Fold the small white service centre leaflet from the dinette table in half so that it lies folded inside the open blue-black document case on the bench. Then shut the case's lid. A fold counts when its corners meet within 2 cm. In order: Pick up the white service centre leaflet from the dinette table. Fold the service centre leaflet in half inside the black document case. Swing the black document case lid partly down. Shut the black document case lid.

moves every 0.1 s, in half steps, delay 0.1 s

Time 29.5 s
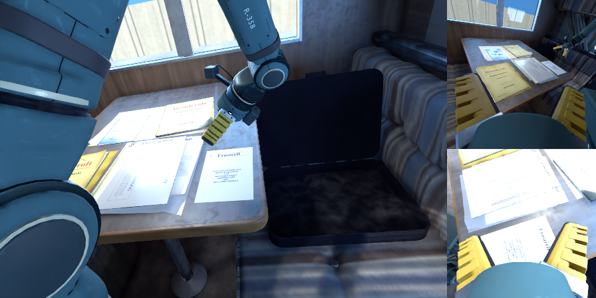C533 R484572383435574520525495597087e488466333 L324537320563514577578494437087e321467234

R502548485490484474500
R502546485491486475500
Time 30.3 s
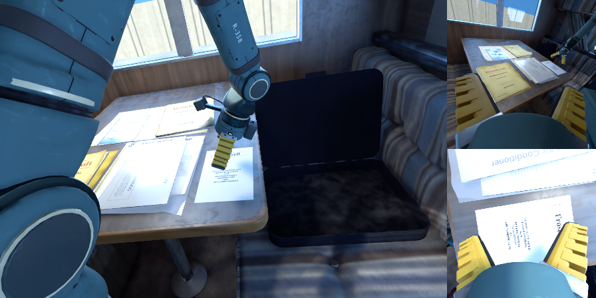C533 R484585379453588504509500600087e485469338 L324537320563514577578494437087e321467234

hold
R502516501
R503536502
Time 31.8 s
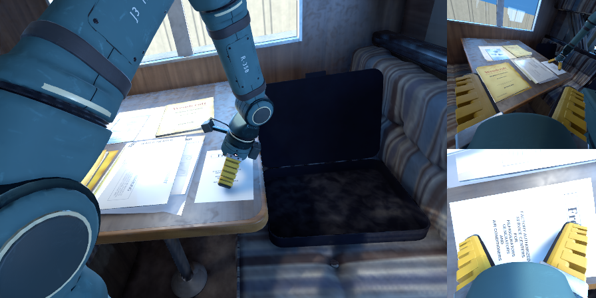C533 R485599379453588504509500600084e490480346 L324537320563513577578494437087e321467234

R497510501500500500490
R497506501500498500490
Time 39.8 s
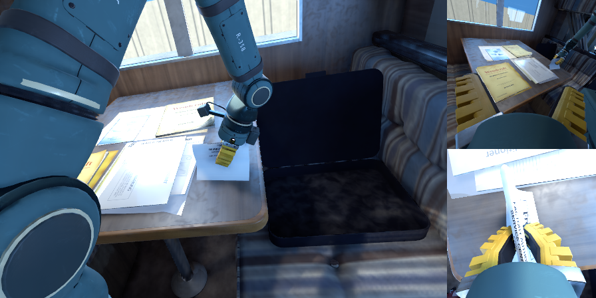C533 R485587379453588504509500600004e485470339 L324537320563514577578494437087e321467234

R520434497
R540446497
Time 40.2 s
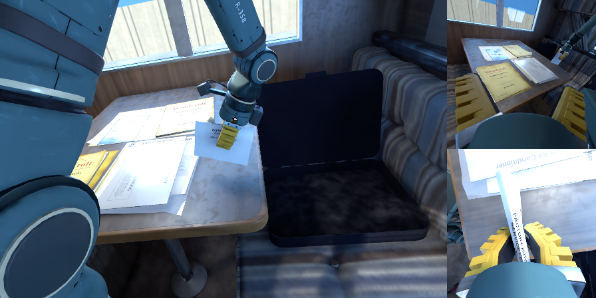C533 R490575379453588504509500600004e484465333 L324537320563513577578494437087e321467234

R529490498
R513496501
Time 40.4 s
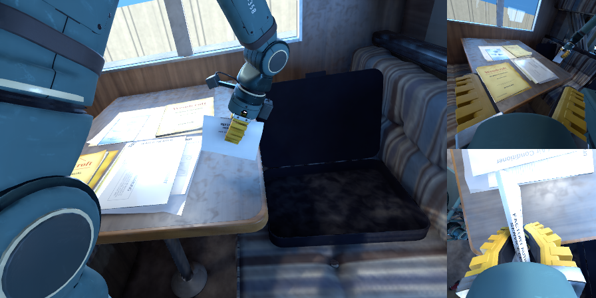C533 R496572378453588504509500600004e485465333 L324537320563513577578494437087e321467234

hold
hold
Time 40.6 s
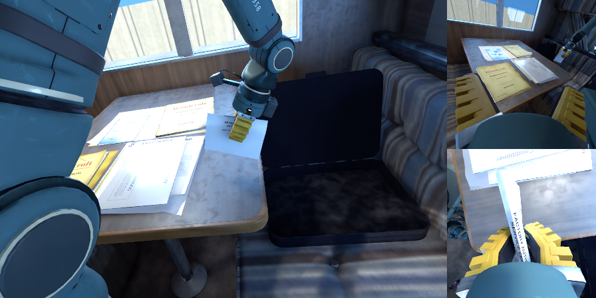C533 R496572378453588504509500600004e485465333 L324537320563513577578494437087e321467234

hold
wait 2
R516502512502500501500
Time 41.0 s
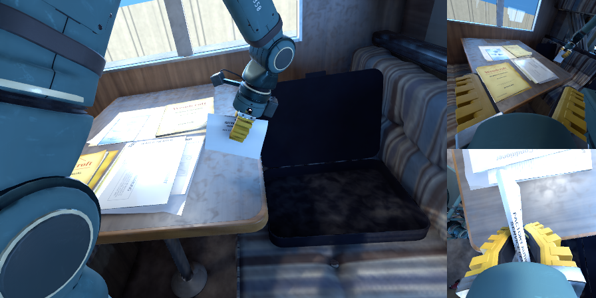C533 R496572378453588504509500600004e485465333 L324537320563514577578494437087e321467234

R535504527504500500500e518518513
R557506541505500498500e527532522
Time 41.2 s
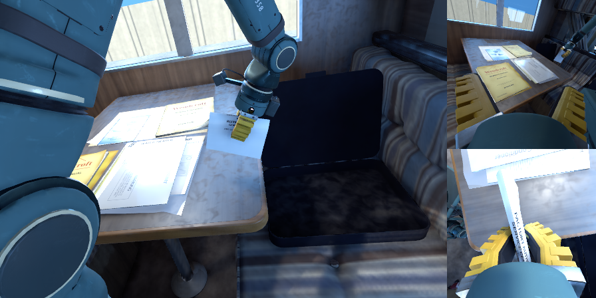C533 R499572380453588505509499600004e486465333 L324537320563513577578494437087e321467234

R570506551505498498500
R580506558507498499500
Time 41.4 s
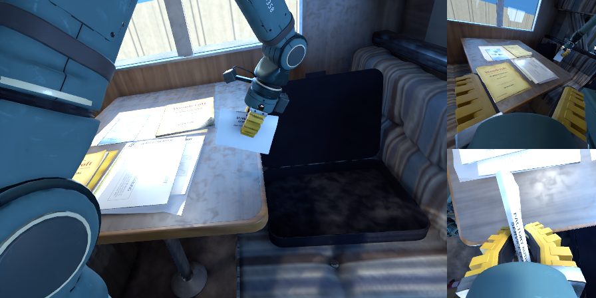C533 R507573386454588507508497600004e490471337 L324537320563513577578494437087e321467234

R583508560507500499500
R585508561509500500500
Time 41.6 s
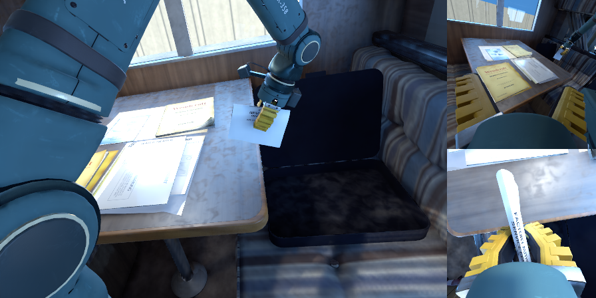C533 R514573391453588508508495600004e491474339 L324537320563514577578494437087e321467234

R583508560509500500500
R582508562508500498500
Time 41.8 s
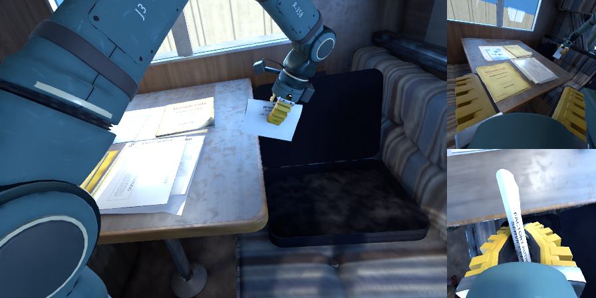C533 R525574399453588511507491599004e498485344 L324537320563514577578494437087e321467234

R580512558508498498500
R573532550511500497500
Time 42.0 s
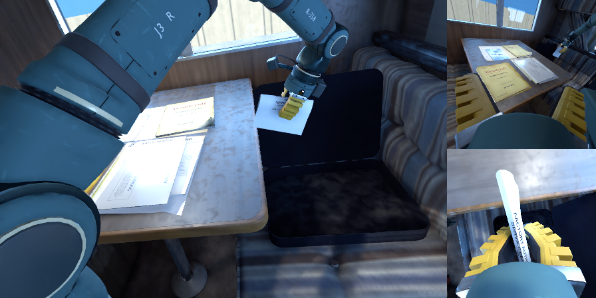C533 R532575404454588513507489599004e499489346 L324537320563514577578494437087e321467234

R560558536514500496500
R541582521516500495500
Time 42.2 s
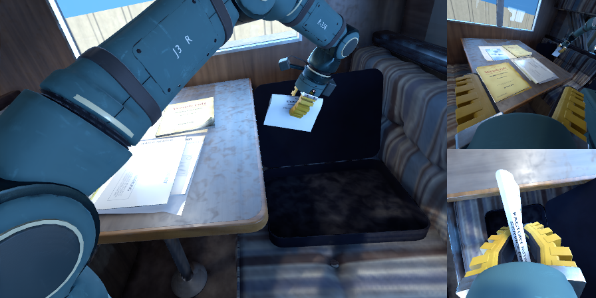C533 R539579409454588516507486599004e504499348 L324537320563514577578494437087e321467234

R526596507517500494500
R518602501518502492500
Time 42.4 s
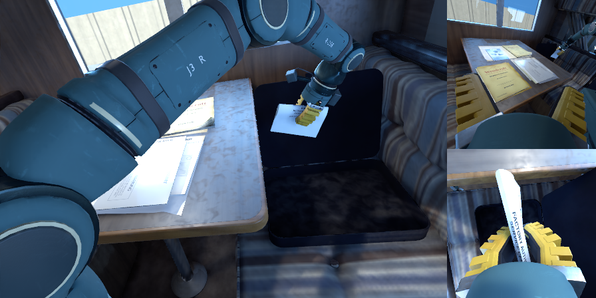C533 R543591411456587522506478597004e509511349 L324537320563514577578494437087e321467234

R517602498518502492500
R515604497518502492500
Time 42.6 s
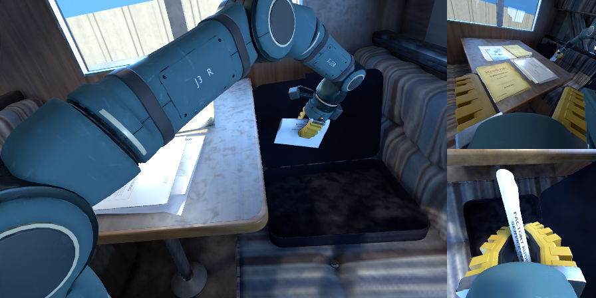C533 R545602411459587528505472596004e511517349 L324537320563514577578494437087e321467234

R512604500517502491500
R508606502518504489500
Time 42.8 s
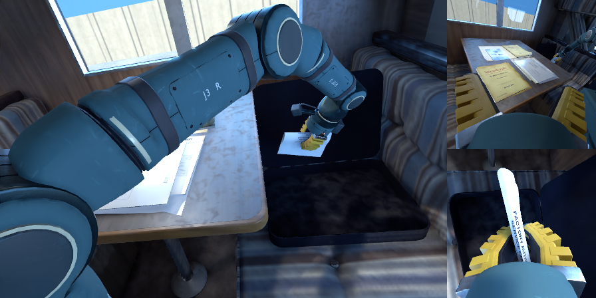C533 R546610410460586532505467594004e512520349 L324537320563514577578494437087e321467234

R503602504517504486500
R499604502515506485500
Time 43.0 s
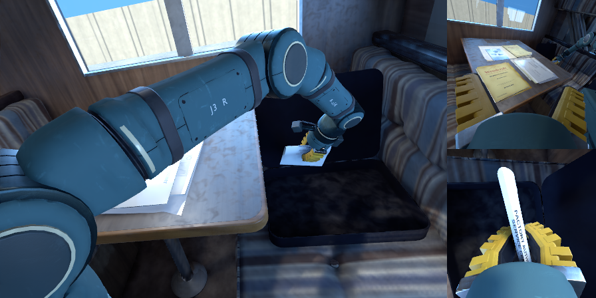C533 R547624411465585539505460592004e514530348 L324537320563514577578494437087e321467234

R499604502517508486500
R501604503517508486500
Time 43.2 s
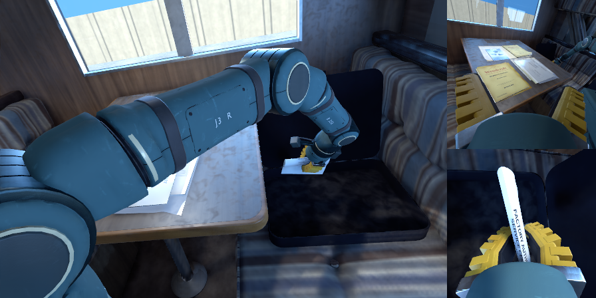C533 R547635411470584545505455589004e515537347 L324537320563514577578494437087e321467234

R500600500514506487500
R497582496510504490500
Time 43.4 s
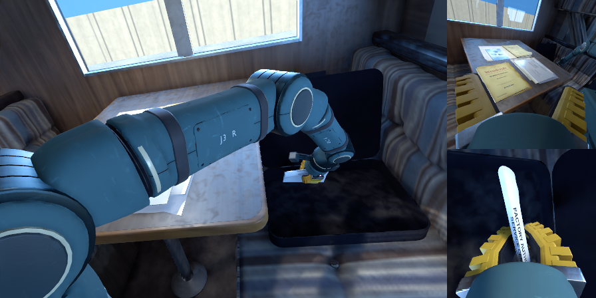C533 R547643411474583549505451587004e516542346 L324537320563514577578494437087e321467234

R499568490
R500556484504502497500
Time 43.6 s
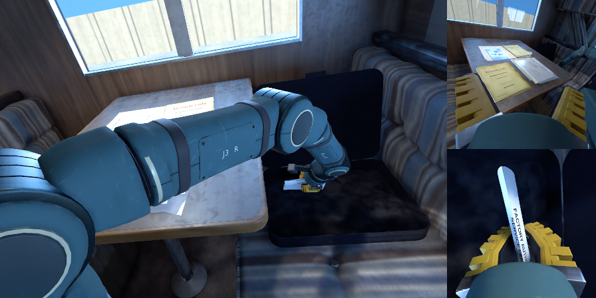C533 R547653410477583552504448585004e515553343 L324537320563514577578494437087e321467234

R498546478
R499538474501500498500
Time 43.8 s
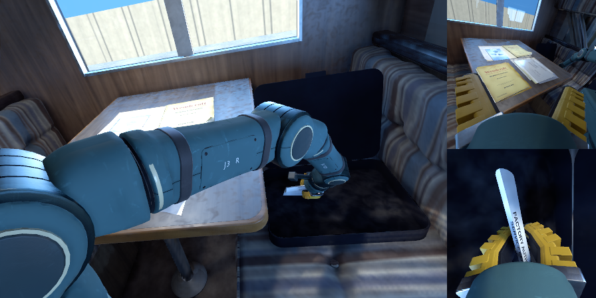C533 R547658408478582552504447585004e515557342 L324537320563514577578494437087e321467234

R500528475501500498539
R499518481498500499500
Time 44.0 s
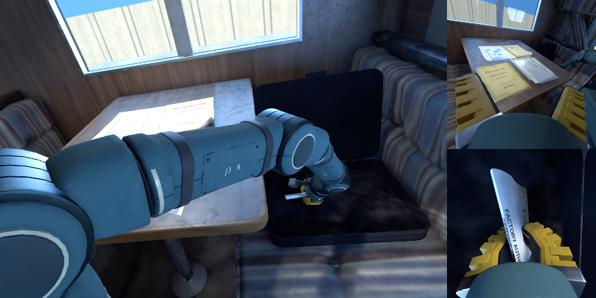C533 R547661405478582553504447585004e516559340 L324537320563514577578494437087e321467234

R499508490496500500540
R499504490488500500540
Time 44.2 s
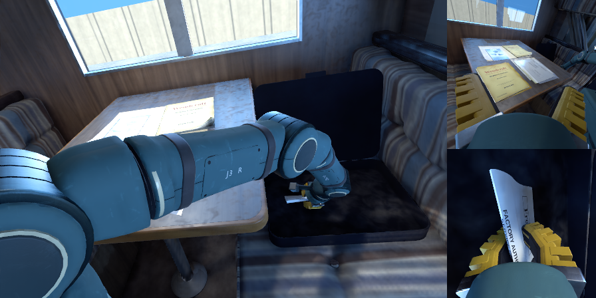C533 R547662404478583551504448585016e516559340 L324537320563514577578494437087e321467234

R498506483483500502540
R498504478479500500531
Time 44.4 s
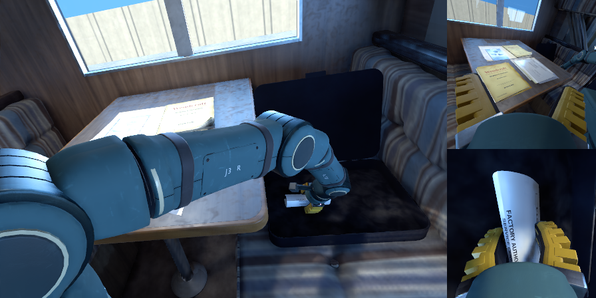C533 R547663403478585548504452588054e515559341 L324537320563513577578494437087e321467234

R499506474477500501500
R499506474478500502500
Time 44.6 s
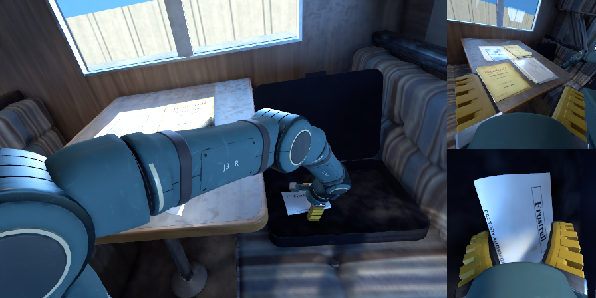C533 R547663400478589539504461592073e514558343 L324537320563513577578494437087e321467234

R499506477481500501500
R498502487488500500500
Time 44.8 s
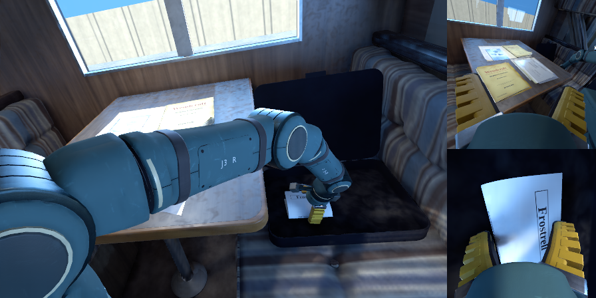C533 R546664397477592533504467594074e513558344 L324537320563514577578494437087e321467234

hold
hold
